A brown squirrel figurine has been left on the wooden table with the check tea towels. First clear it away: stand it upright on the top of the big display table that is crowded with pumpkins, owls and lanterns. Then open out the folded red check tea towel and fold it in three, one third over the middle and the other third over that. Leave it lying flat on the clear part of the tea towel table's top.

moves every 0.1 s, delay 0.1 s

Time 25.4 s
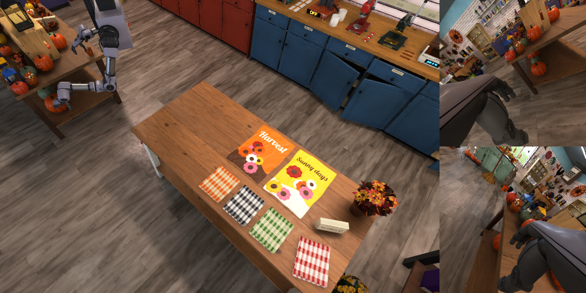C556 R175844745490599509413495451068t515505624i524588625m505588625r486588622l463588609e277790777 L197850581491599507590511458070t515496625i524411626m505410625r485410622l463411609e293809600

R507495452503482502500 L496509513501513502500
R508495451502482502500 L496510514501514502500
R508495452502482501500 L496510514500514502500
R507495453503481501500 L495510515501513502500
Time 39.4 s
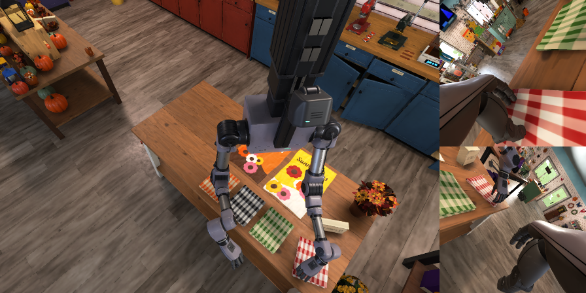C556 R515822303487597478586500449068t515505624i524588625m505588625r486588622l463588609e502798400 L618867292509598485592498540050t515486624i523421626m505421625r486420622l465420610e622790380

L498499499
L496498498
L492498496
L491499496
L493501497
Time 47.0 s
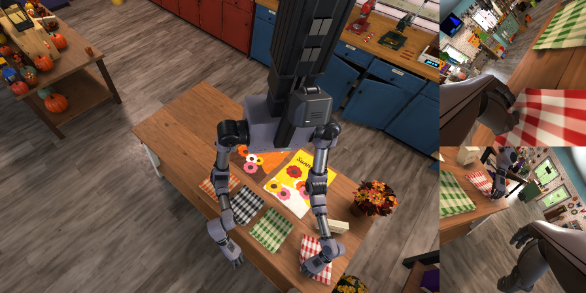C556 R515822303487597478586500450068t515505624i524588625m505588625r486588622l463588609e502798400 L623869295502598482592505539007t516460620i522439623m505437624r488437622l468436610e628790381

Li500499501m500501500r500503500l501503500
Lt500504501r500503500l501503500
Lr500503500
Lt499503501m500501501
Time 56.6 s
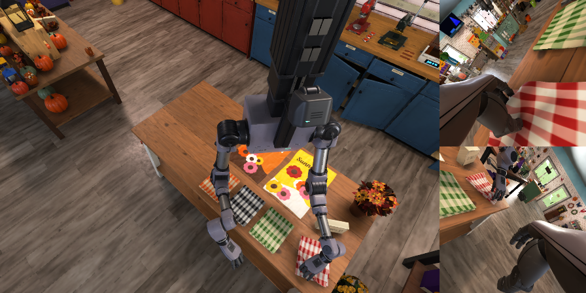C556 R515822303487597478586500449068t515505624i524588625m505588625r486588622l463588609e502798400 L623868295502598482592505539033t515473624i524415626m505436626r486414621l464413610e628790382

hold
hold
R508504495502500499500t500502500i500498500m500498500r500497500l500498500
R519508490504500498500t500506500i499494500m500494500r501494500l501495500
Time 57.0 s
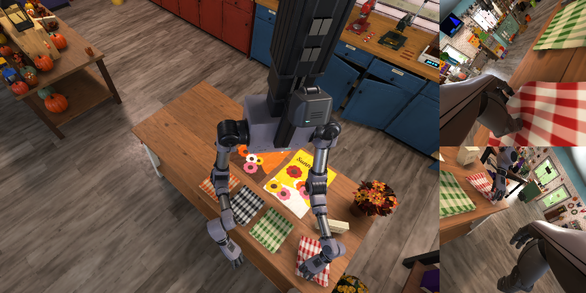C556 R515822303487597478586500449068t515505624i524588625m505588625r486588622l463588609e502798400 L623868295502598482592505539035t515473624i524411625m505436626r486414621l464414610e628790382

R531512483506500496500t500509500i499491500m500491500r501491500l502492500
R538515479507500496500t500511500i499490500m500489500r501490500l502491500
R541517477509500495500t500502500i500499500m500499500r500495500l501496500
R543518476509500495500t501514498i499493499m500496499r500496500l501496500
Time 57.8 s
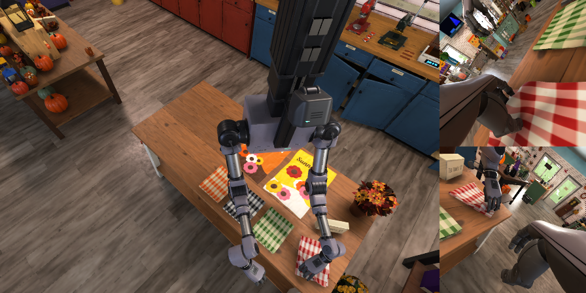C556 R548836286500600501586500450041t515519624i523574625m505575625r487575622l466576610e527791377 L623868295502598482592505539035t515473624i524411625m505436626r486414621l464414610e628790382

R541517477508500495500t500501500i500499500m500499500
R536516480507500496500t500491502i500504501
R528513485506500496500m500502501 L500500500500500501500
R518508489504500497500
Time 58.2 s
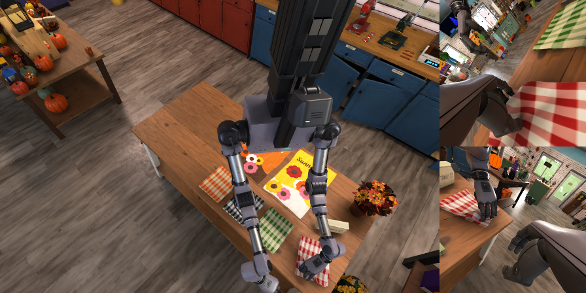C556 R566844277508599514587500450038t515521624i523573626m505574625r487575622l466576610e533778357 L623868295502598482592505539035t515473624i524411625m505436626r486414621l464414610e628790382

R508504495
hold
hold
hold
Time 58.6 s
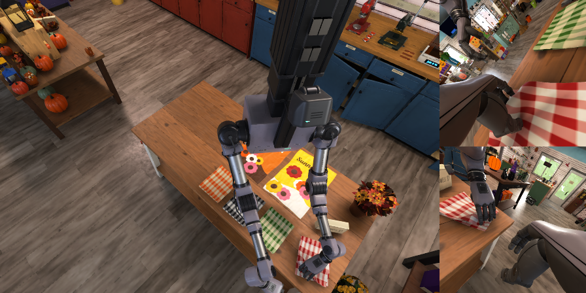C556 R568845276509598515587500450040t515519625i523574626m505574625r487575622l466576610e534775354 L623868295502598482592506539035t515473624i524411625m505436626r486414621l464413610e629790382

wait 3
Li499509500
hold
Li499509500
Li499507500
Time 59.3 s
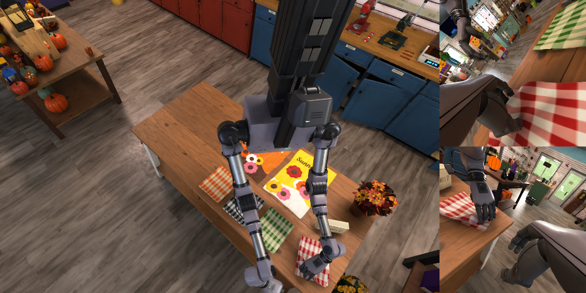C556 R568845276509598515587500450040t515519625i523574626m505574625r487575622l466576610e534775355 L623868294502598482592506539031t515473624i524419625m505436626r486414621l464413610e629790382

Li499507500
hold
Li500502500
hold
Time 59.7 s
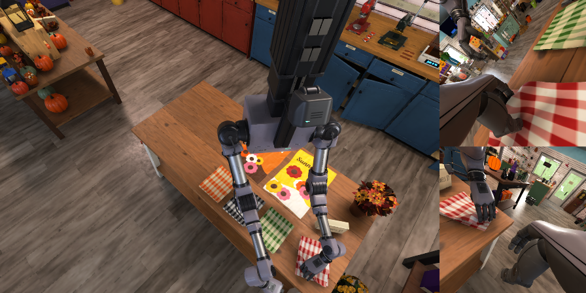C556 R568845276509598515587500450040t515519625i523574626m505574625r487575622l466576610e534775355 L623868295502598482592506539027t515473624i523426625m505436626r486414621l464413610e629790382

hold
L500501500
L500502500
L500502500l499497499
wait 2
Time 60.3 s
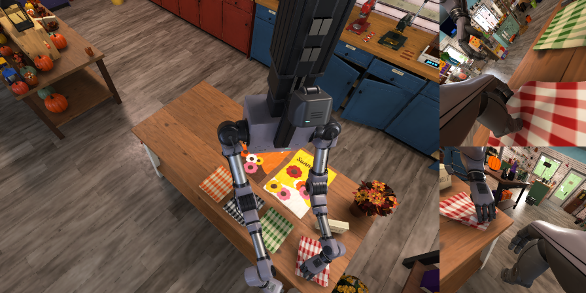C556 R568845276509598515587500450040t515519625i523574626m505574625r487575622l466576610e534775355 L623868294501598482592506539027t515473624i523426625m505437626r486414621l463412609e629790381

Li501491501m500496499r499491500l499495498
Lm500494501
Li501491501m500493502
Li501492500m500492502r500495500l499496498
Li501492500m500493501
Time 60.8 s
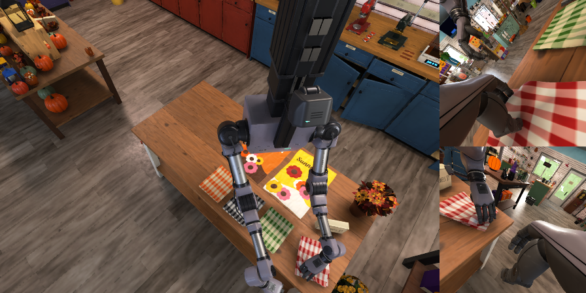C556 R568845276509598515587500450040t515519625i523574626m505574625r487575622l466576610e534775355 L623868294501598482592506539033t515473624i524419626m505431626r485406621l463410609e629790381

Lm500494500
Li500496500m500494500
Li500497500m500493500
Li500497500m500493500
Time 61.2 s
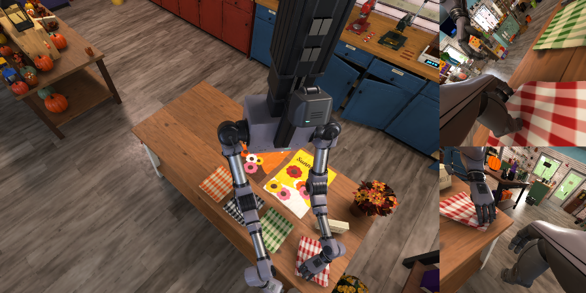C556 R568845276509598515587500450040t515519625i523574626m505574625r487575622l466576610e534775355 L623868295502598482592506539042t515473624i524410627m505422627r485403622l463409608e629790381

Li500497500m500493500
Li500497500m500493500
Li500497500m500493499
Li500497500m500494499
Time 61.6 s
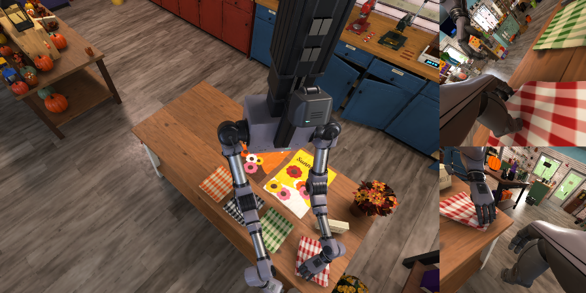C556 R568845276509598515587500450040t515519625i523574626m505574625r487575622l466576610e534775355 L623868295502598482592506539048t515473624i525407627m505414627r485403622l463409608e629790381

Li500497500m500494499
Li500497500m500493499
Li500496499
Li500495499
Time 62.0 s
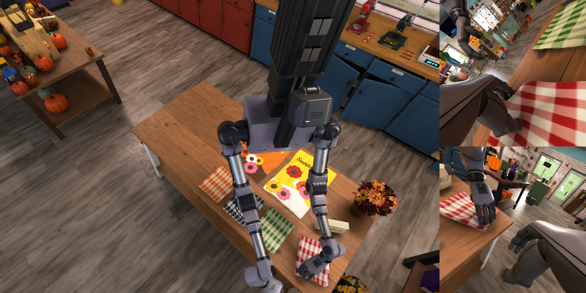C556 R568845276509598515587500450040t515519625i523574626m505574625r487575622l466576610e534775355 L623868295502598482592506539055t515473624i525402626m505404626r485403622l463409608e629790381

hold
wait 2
Li500496499
Li500498500
Li500501500
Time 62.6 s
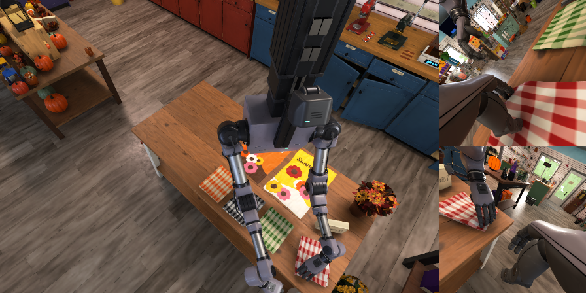C556 R568845276509598515587500450040t515519625i523574626m505574625r487575622l466576610e534775355 L623868295502598482592506539059t515473624i526396625m505403625r485403622l463409608e629790381

hold
Li499506502
Li499506502
Li500504501l499496499
Li500498499
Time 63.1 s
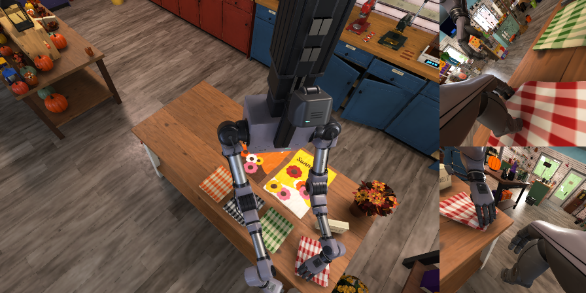C556 R568845276509598515587500450040t515519625i523574626m505574625r487575622l466576610e534775355 L623868295502598482592506539056t515473624i525401627m505403625r485403622l463409608e629790381

Ll499496498
Li500496499
Li500496499l500501500
Li500496499l501502501
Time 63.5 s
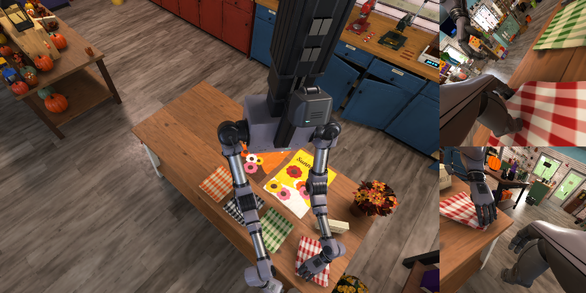C556 R568845276509598515587500450040t515519625i523574626m505574625r487575622l466576610e534775355 L623868295502598482592506539055t515473624i525403627m505403625r485403622l462405606e629790381

Li500496499l501503501
Lt500506500m500501500r500502500l502509503
L498500499500500499500i500501499m500505500r500505500l503512502
L497499499i499506500m500508500r501509500l503513501
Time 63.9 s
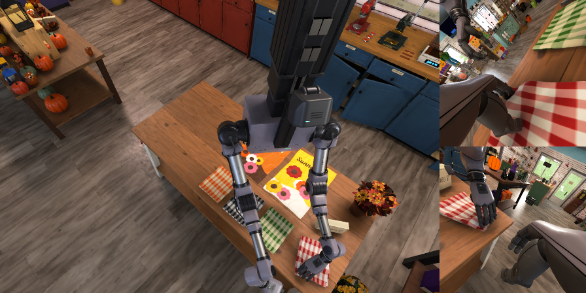C556 R568845276509598515587500450040t515519625i523574626m505574625r487575622l466576610e534775355 L623868295502598482592506539058t515474624i525399626m505403625r485403622l463409608e629790381

L497499499i499509499m500510500r501510500l502511500
L498500499i499509500m500511500r501511500l501504500
Li499510500m500511500r501511500l501504500
Li499510500m500511500r501511500
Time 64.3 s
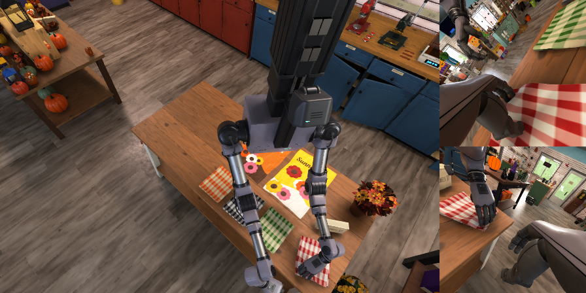C556 R568845276509598515587500450040t515519625i523574626m505574625r487575622l466576610e534775355 L622868294502598482592505539053t515479624i525409625m505414625r486415622l466424609e627790381

Li499511500m500505500r500505500
Li499510500m500505500r500505500
Li500500499m500501500r500502500
Lt500491498i500502499m500504499r500503500l500501500
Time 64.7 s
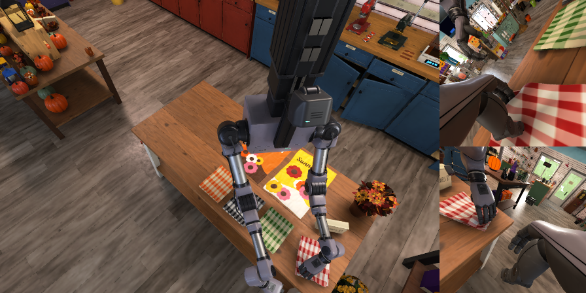C556 R568845276509598515587500450040t515519625i523574626m505574625r487575622l466576610e534775355 L622868294502598482592505539042t515479624i523421626m505424626r487424622l466426609e627790381

Lt501482496i500506499m500506499r500503500l500502500
Lt501479494i499510499m500507498r500502500
Lt501485496i499508499m500506499r500503500l501502500
Lt501494499i500505500m500504500r500504500l501504500
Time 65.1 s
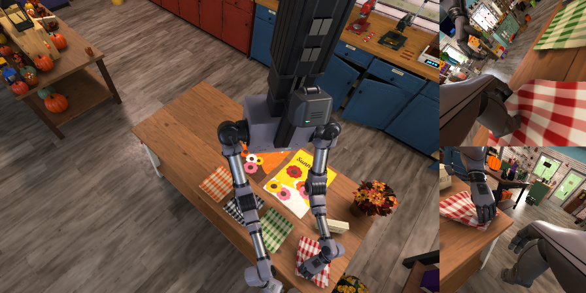C556 R568845276509598515587500450040t515519625i523574626m505574625r487575622l466576610e534775355 L622868294502598482592505539021t516464621i523427624m505430624r487428622l467428609e627790381

Lt500503502i500501500r500504500l501504500
Lt499506503r500504500l501505500
Lt499506503i500499501r500504500
Lt499505502i500498501
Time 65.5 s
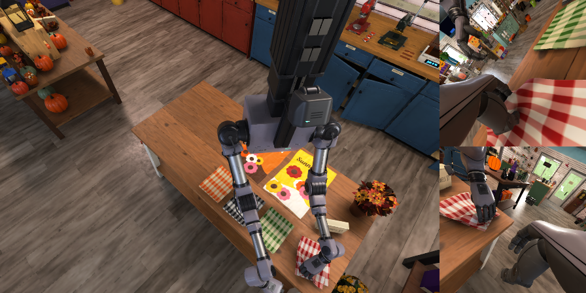C556 R568845276509598515587500450040t515519625i523574626m505574625r487575622l466576610e534775355 L622868294502598482592505539015t516463622i522431624m505434624r487433622l468433609e627790381

Lt500504501r500502500l500502500
Lm500501501r500502500
Lt500502501
Lt500502501
hold
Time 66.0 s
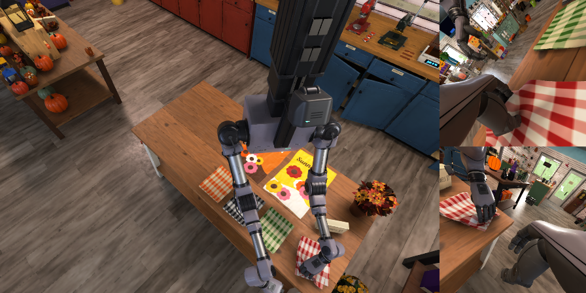C556 R568845276509598515587500450040t515519625i523574626m505574625r487575622l466576610e534775355 L622868294502598482592505539022t515469624i523429625m505435625r488437622l468435609e627790381

Lm500495499r500495500l498492501
Lr499494500
Lm500495500r499494500l499493500
Lm500493501r499493501l499495500
Lm500493501r499493501
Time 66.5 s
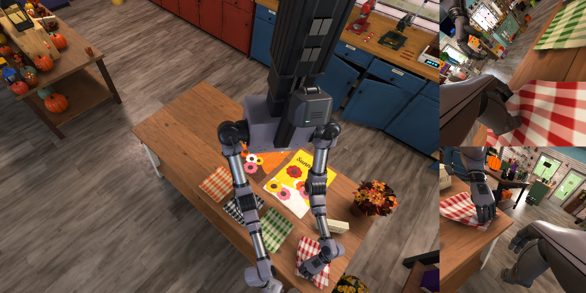C556 R568845276509598515587500450040t515519625i523574626m505574625r487575622l466576610e534775355 L622868294502598482592505539025t515469624i523429625m505430625r487430622l467427610e627790381

Lm500493500r499493500
Lm500494500r499494500l500498500
Lr499494499
Lr499494500
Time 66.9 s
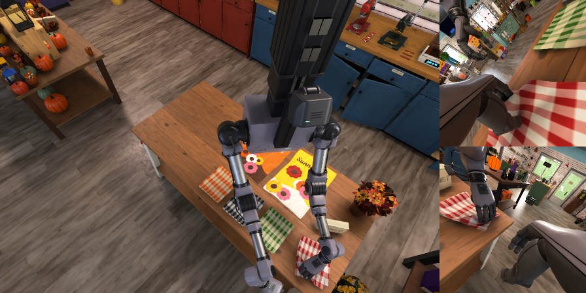C556 R568845276509598515587500450040t515519625i523574626m505574625r487575622l466576610e534775355 L622868294502598482592505539029t515469624i523429625m505421625r486422622l466423610e627790381

Lr500495500l500499500
Lr500497500
hold
Ll500499500
L500500500503500501500
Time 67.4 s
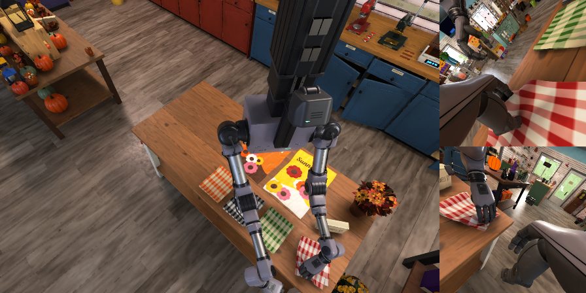C556 R568845276509598515587500450040t515519625i523574626m505574625r487575622l466576610e534775355 L622868294502598482592505539030t515469624i523429625m505420625r486416622l465422610e627790381

L500500499508500502500
L501500497511500503500l500499500
L501500496512500504500
L501501498512500504500
